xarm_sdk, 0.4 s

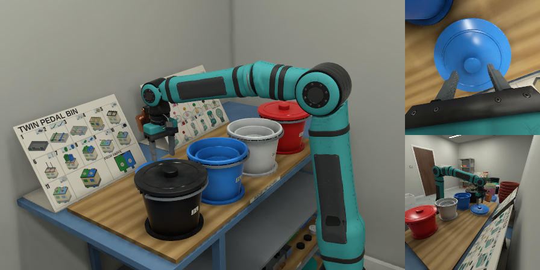R 690 44 110, -1 0 -100, 25 97 0, 62. Camera -248 1043 722, 56 -74 -37, -80 -59 -4
arm.set_servo_cartesian([689.6, 44.2, 109.6, -179.7, -0.5, 165.3])
arm.set_gripper_position(479)

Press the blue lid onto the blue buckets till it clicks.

arm.set_servo_cartesian([690.1, 44.2, 106.2, -179.8, 0.1, 165.3])
